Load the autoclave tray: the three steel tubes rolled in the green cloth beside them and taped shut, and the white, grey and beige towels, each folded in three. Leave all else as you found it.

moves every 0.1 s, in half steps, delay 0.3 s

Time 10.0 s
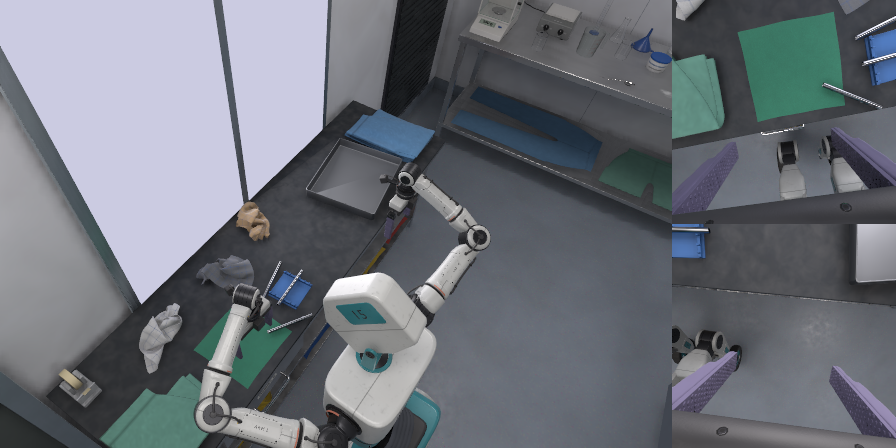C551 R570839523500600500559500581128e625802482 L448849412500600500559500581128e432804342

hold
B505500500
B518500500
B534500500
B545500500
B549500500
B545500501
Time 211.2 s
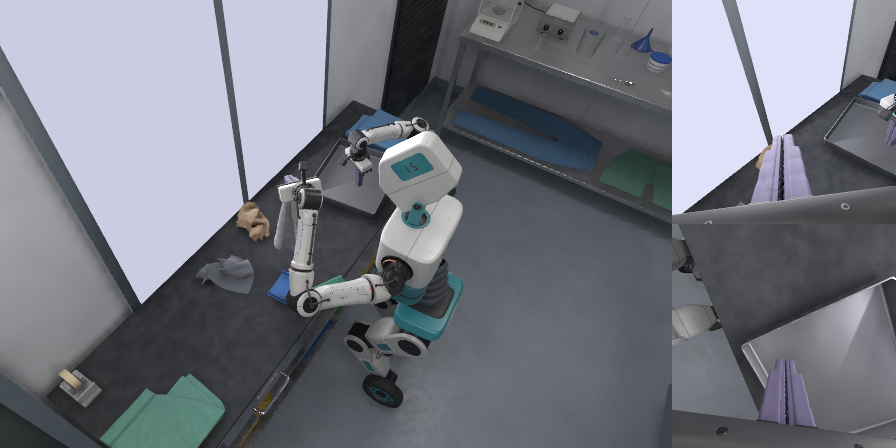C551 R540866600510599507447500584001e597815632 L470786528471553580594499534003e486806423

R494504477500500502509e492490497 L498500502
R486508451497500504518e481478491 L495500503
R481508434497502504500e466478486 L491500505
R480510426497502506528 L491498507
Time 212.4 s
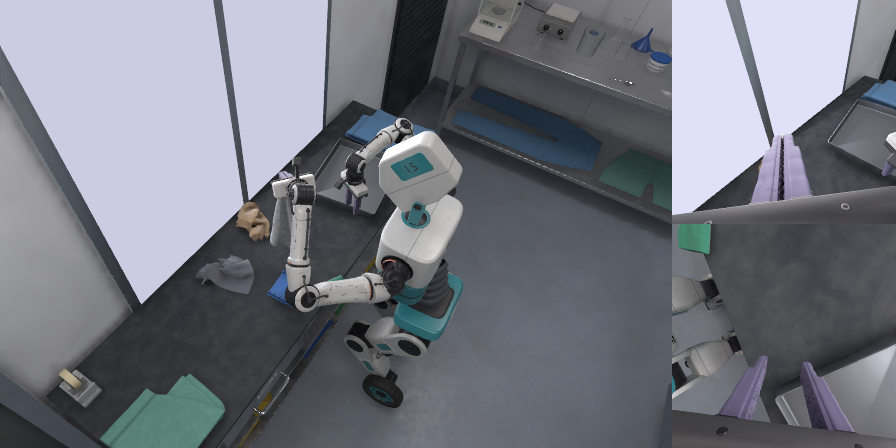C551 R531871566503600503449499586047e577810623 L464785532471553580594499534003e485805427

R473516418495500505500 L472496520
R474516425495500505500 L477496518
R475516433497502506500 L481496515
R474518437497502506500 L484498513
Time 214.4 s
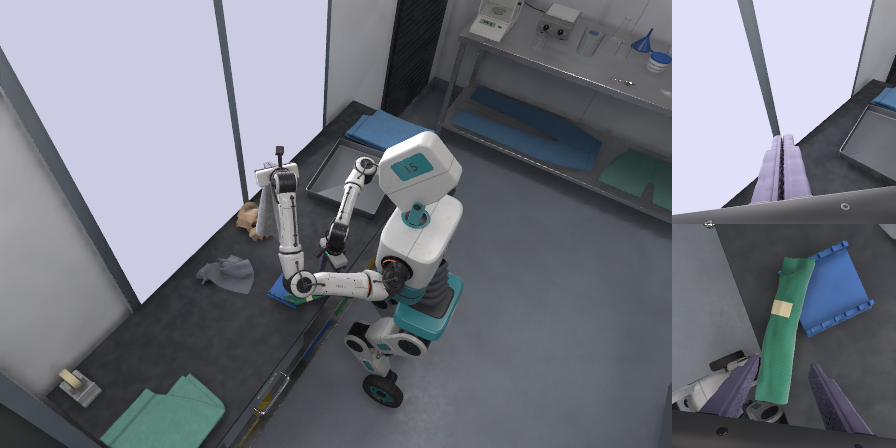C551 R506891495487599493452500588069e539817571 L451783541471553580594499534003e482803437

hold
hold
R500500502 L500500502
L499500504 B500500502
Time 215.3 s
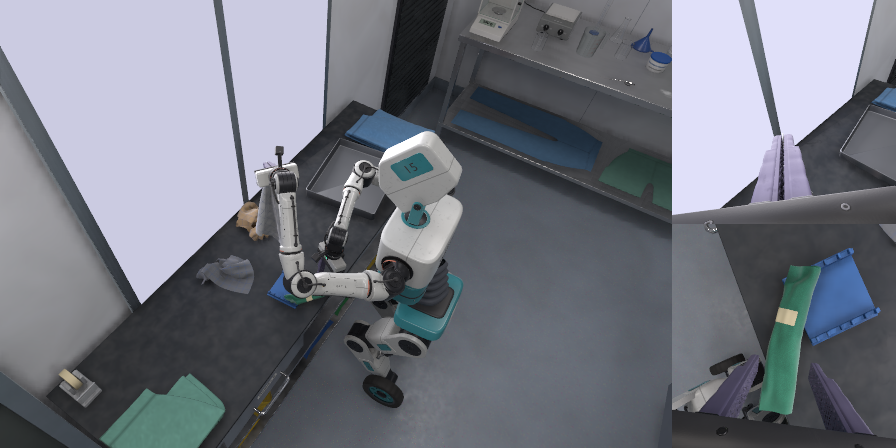C551 R505892493486599493452500588069e538818568 L451783540471553580594499535003e483803437

R500500514500504500500 L508500522500504500500 B500500515
R499500516500506500500 L510500526500506500500 B500500517
R499500518500506500500 L509500530500506500500 B500500519
R498500522500506500500 L509500532500506500500 B500500520
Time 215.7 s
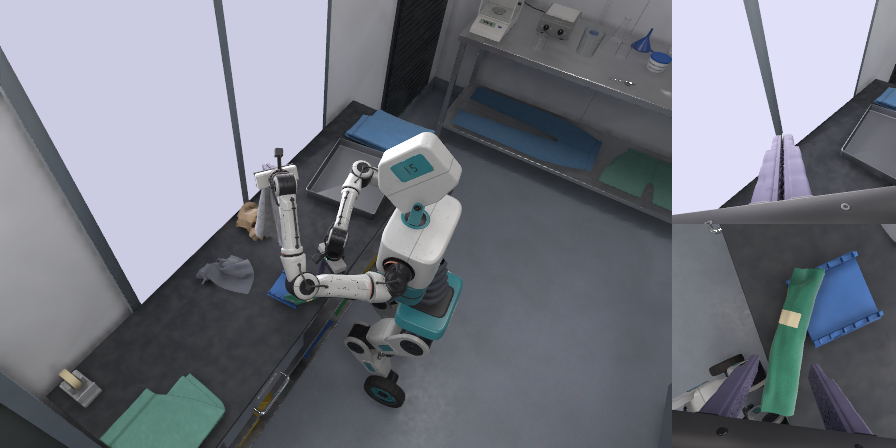C551 R505892491486599493450500587069e536818568 L450783538470553579593499536003e485803436

R498500524500508500500 L510500536500506500500e501490520 B500500521
R500500524500508500500 L511500540500508500500 B500500522
R500500526500508500500 L513498541502508500500 B500500523
R500500526500508500500 L513500543502508500500 B500500523
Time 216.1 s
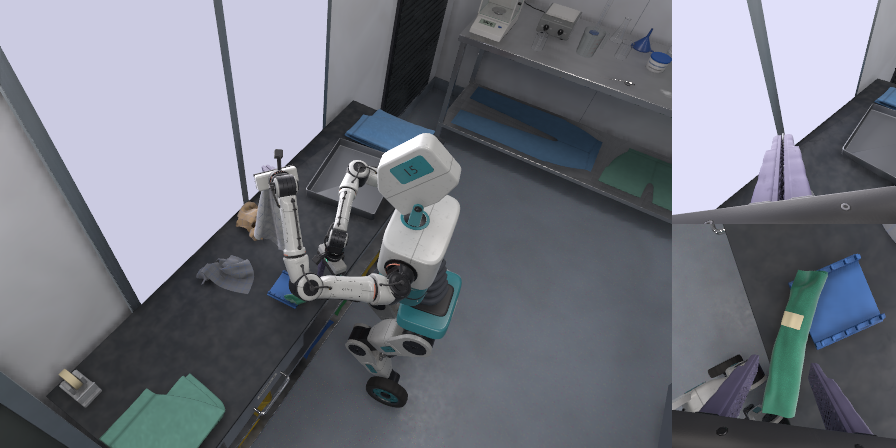C551 R505892490486599492449500586069e532818568 L450784537469553579593499537003e487802434

R497500528500508500500 L513500545500508500500 B500500524
R497500528500510500500 L515498545500508500500 B500500524
R497500530500510500500 L515498545500510500500 B500500523
R499500530500510500500 L512500547500510500500 B500500522
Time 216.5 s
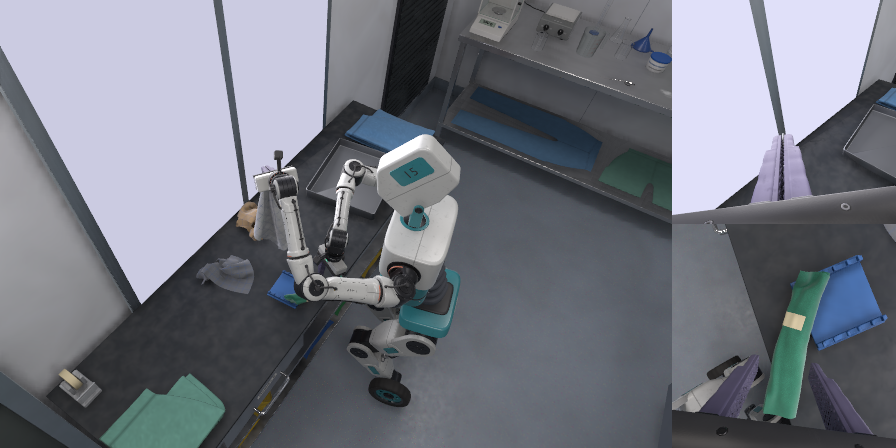C551 R505892490486599492449500586069e528817569 L450784536469553579593499538003e491801433

R499500528500510500500 L512500547500508500500 B500500521
R497500528500508498500 L513500545502508502500 B500500520
R498500526500508498500 L513500541502508502500 B500500519
R500500524500508500500 L512500539500508500500 B500500518
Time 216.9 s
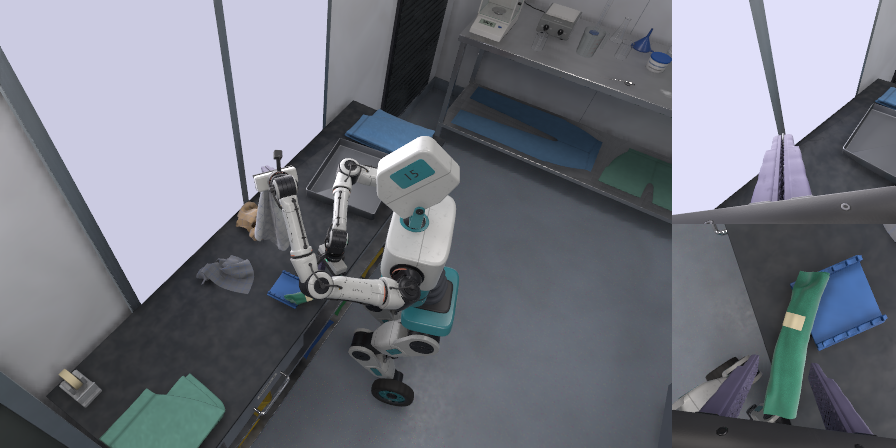C551 R505892490486599492449500586069e524817569 L450784536469553579593499537003e495799434

R500500524502508500500 L512500539500508500500 B500500516
R498500524502506500500 L510500536500506500500 B500500514
R499500520500506500500 L509500532500504500500e503490521 B500500512
R499500518500506500500 L507498528500504500500 B500500510
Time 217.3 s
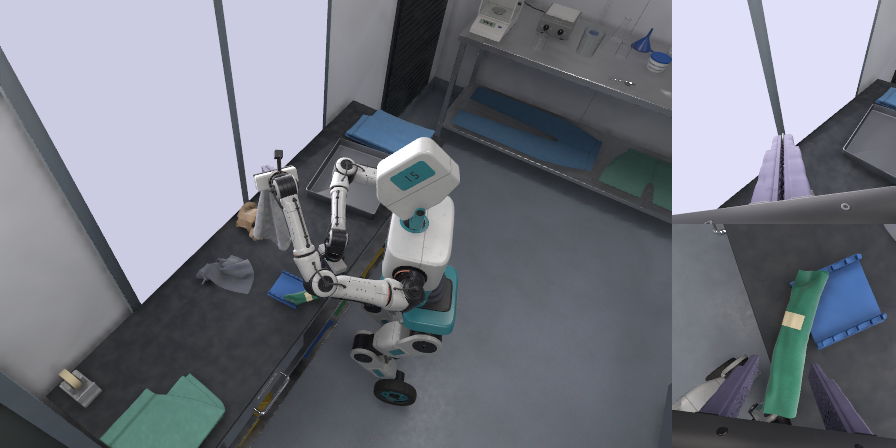C551 R505892490486599492450500586069e520817570 L450783537469553579593500537003e498799435

R500500514500504500500 L508498524500506500500 B500500508
R500500514500504500500 L507500519 B500500505
R500500510500504500500 L506500515500502500500 B500500503
R501500508 L504500513500502500500
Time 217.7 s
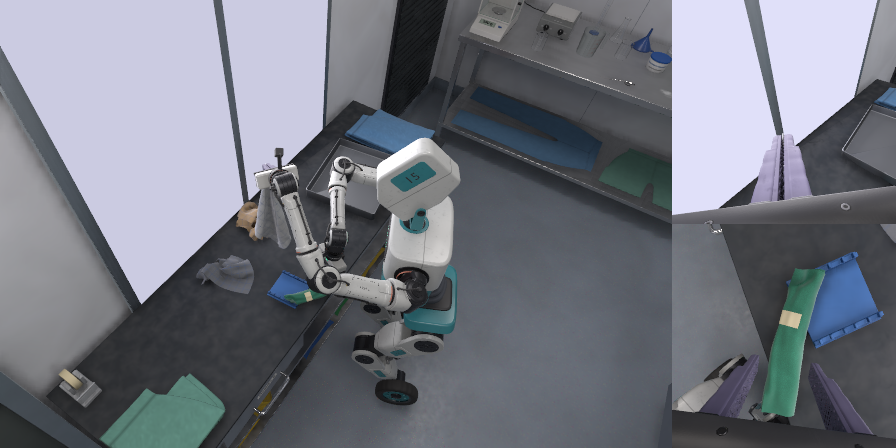C551 R505892491486599492450500587069e518817571 L450783539470553579593499536003e501797437

R499500506500502500500 L503500509
R499500504 L503500507500502500500
R499500504 L501500504
R500500502
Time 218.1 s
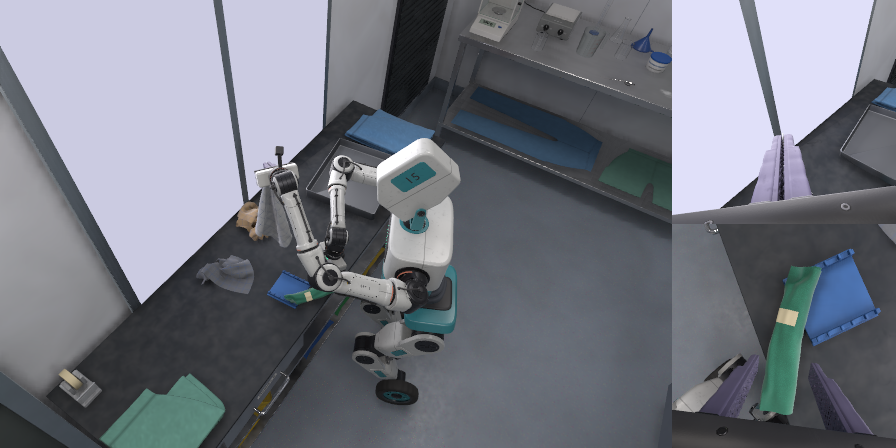C551 R504892493486599492452500588069e518817572 L451783541471553580594499535003e501797439

hold
L500500500
hold
hold
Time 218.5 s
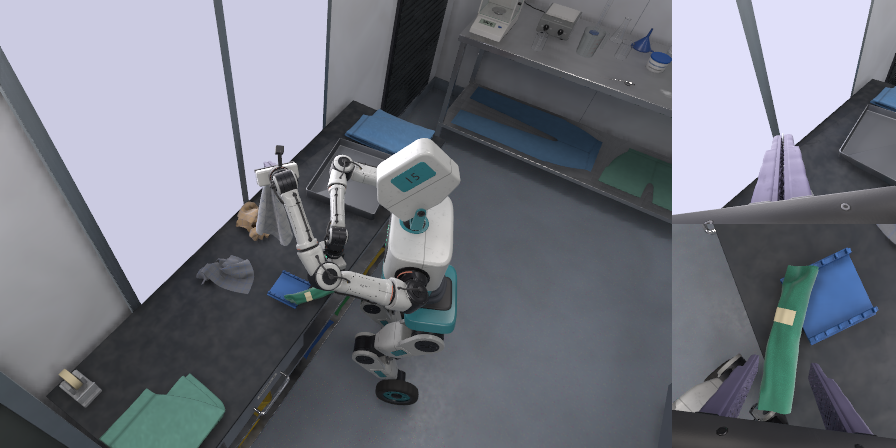C551 R504892493486599492452500588069e518817573 L451783541472553580594499534003e501797440

hold
hold
hold
hold
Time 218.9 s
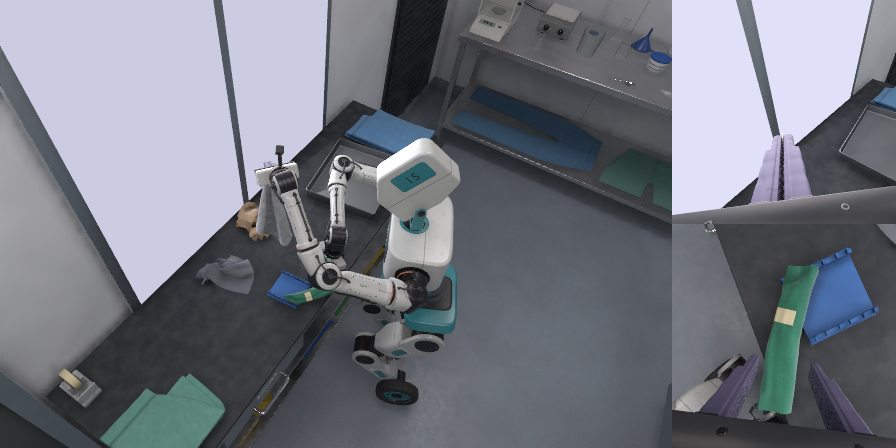C551 R504892493486599492452500588069e518817573 L451784542471553580594499534003e501797440

hold
hold
hold
hold
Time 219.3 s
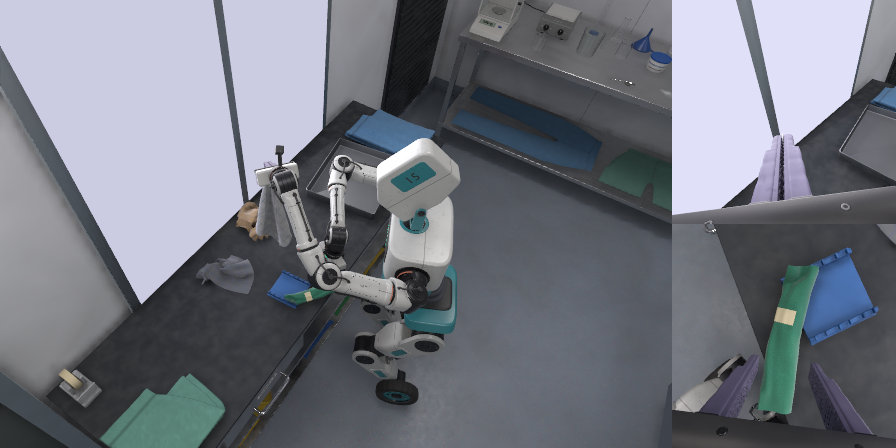C551 R504892493486599492452500588069e518817573 L451784542471553580594499534003e501797440

hold
hold
hold
hold
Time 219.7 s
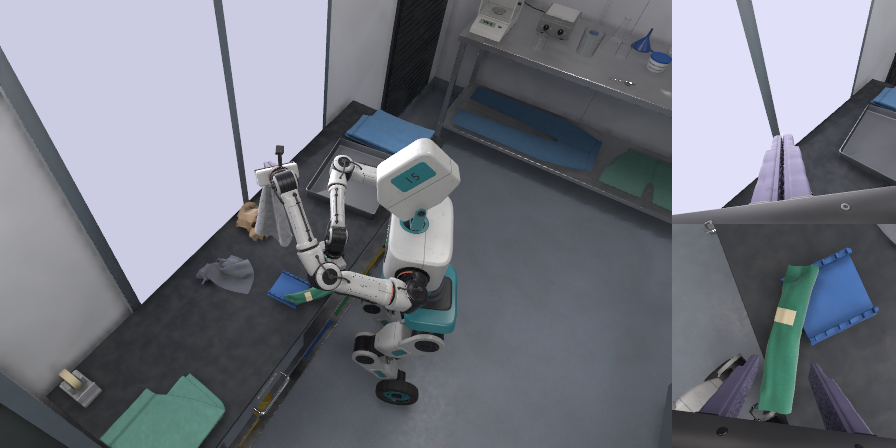C551 R504892493486599492452500588069e518817573 L451783541471553580594499534003e501797440

hold
hold
hold
hold
hold
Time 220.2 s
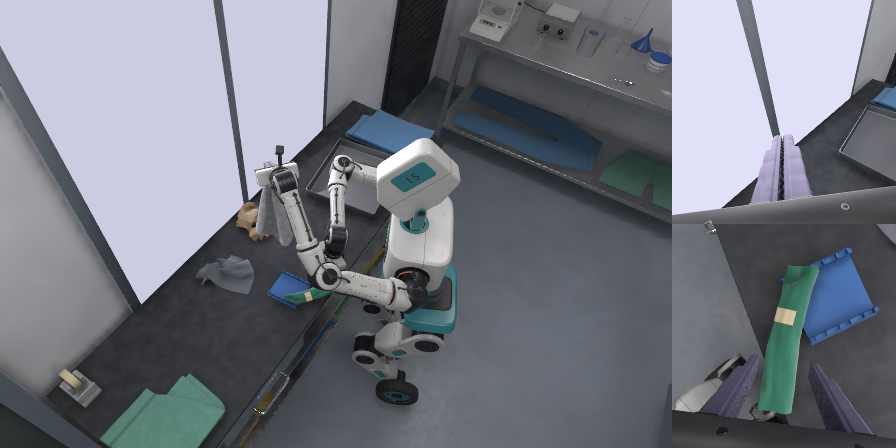C551 R504892493486599492452500588069e518817573 L451783541471553580594499534003e501797440

hold
hold
hold
hold
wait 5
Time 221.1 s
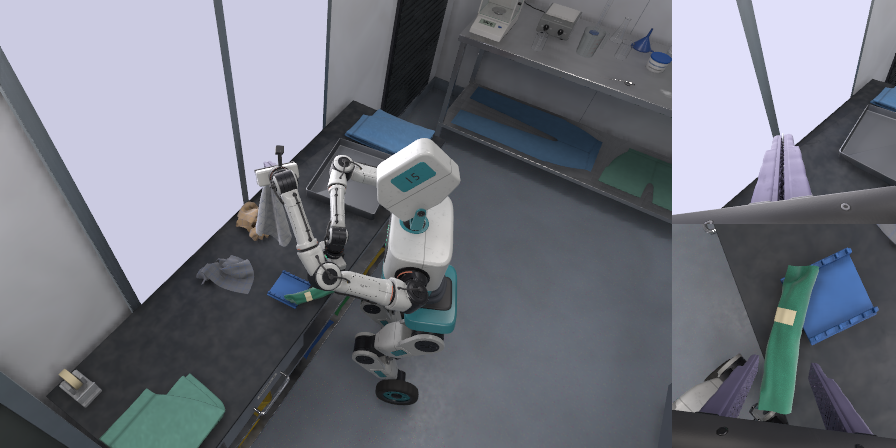C551 R504892493486599492452500588069e518817573 L451783541471553580594499534003e501797440

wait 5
R496512497501500496500
R493524493503500494497
R490532490505500493500
R488534490505500493500
R490534490503500492500
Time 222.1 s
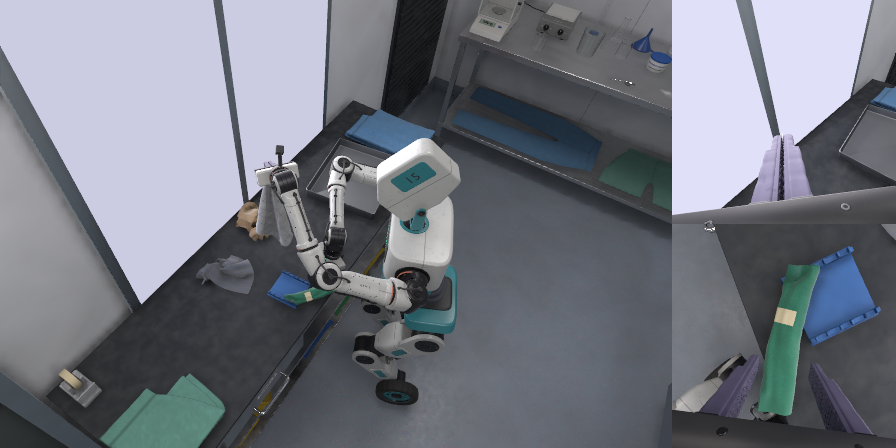C551 R504894493488599493452500588069e518817573 L451783542471553580594499534003e501797440

R493530493
R496524497500500498500
R498518500
R500514500
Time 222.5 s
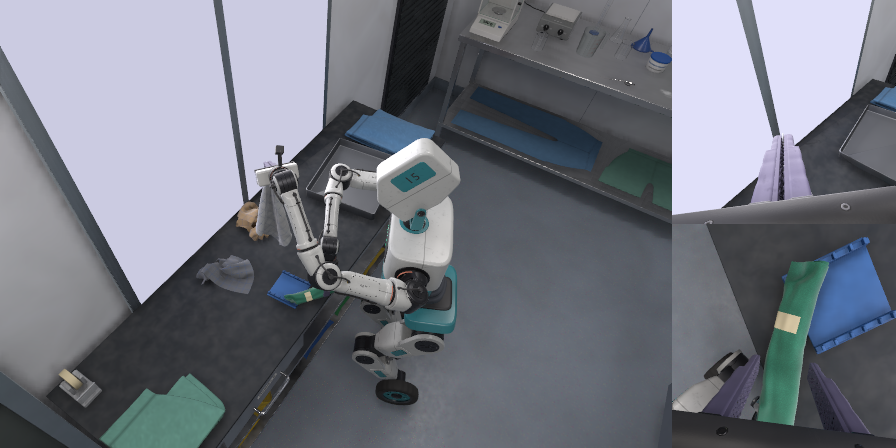C551 R502901491494600497452500588066e516822567 L451784541471553580594499534003e501797440

R500514500
R500512500
R500510500
R500508500
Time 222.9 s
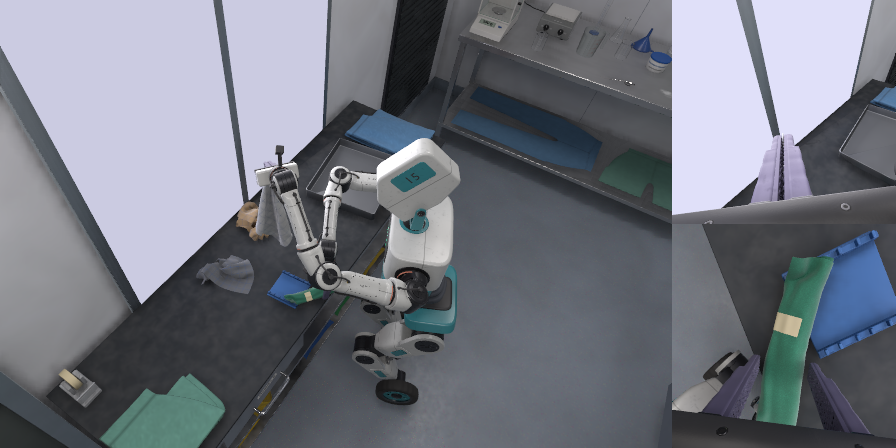C551 R501905490494600497452500588066e516825566 L451783542471553580594499534003e501797440

R500506500
R500504498
R500504498
hold
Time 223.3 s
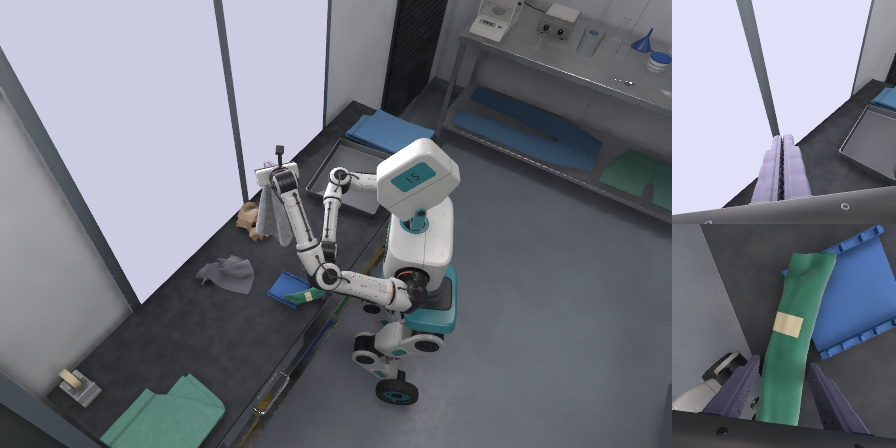C551 R501907491494600497452500588066e516826566 L451783541471553580594499534003e501797440

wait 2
R500500502500500500496
hold
R500500500
hold
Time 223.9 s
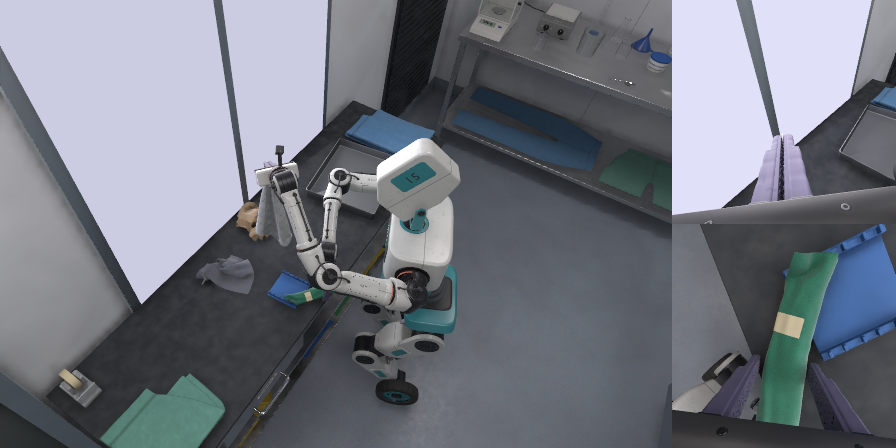C551 R501908490494600497452500588066e516827566 L451783541471553580594499534003e501797440

R500500500500500500496
R500500500
R500500500500500500496
hold
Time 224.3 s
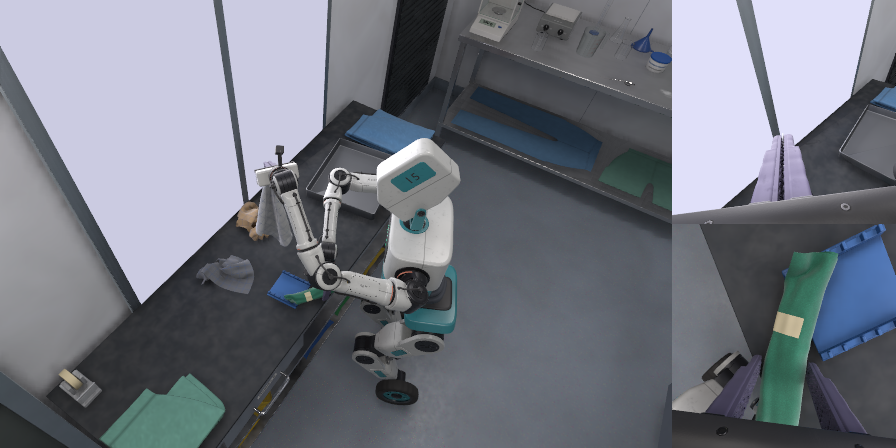C551 R501908490494600497452500588058e516827566 L451783541471553580594499534003e501797440

R500500500500500500496
hold
R500500500500500500496
hold
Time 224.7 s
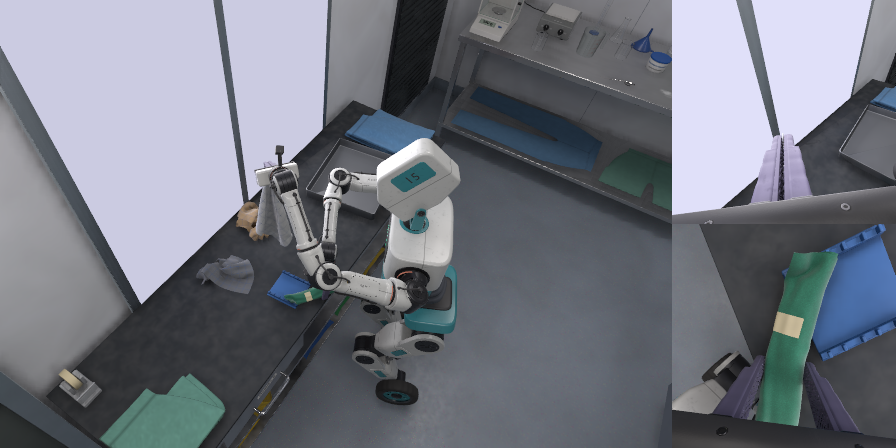C551 R501908490494600497452500588050e516827566 L451783541471553580594499534003e501797440

R500500500500500500496
hold
R500500500500500500496
hold
